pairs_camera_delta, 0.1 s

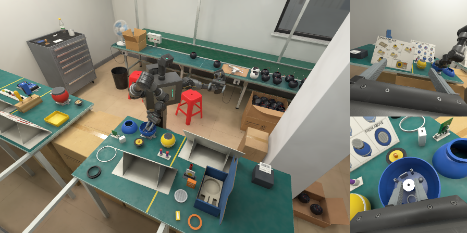R -221 99 1438, -49 86 14, -73 -49 47, 29. L 348 -232 1507, -41 66 -63, -91 -30 27, 110. Base. Camera 1140, 5 -73 -68

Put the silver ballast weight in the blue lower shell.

R: position x=-1 y=+6 z=+4 grip=-29 | L: position x=+0 y=+0 z=+0 | base forward=+0 left=+0 turn_left=+0.0
